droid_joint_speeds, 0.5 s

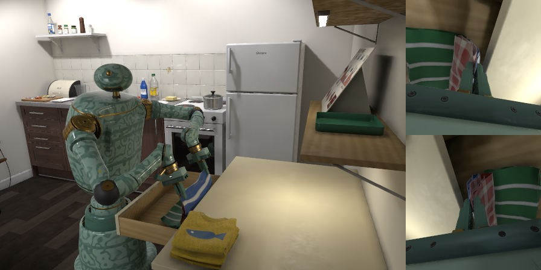R joints 62 30 -65 120 80 -126 25, 498 -111 794, 40 0 -92, -92 0 -40, 5. L joints 91 45 -97 123 77 -94 22, 503 165 795, 41 0 -91, 91 -1 41, 5. Torso joints 215. Base. Camera 992 -1148 1392, -34 90 -27, 94 35 -2

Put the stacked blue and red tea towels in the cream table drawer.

[-0.31, 0.09, -0.20, 0.22, -0.63, 0.19, 0.04, 1.00, -0.30, 0.05, -0.16, 0.23, -0.60, -0.08, 0.35, 1.00, 0.000, 0.000, 0.000, 0.000]
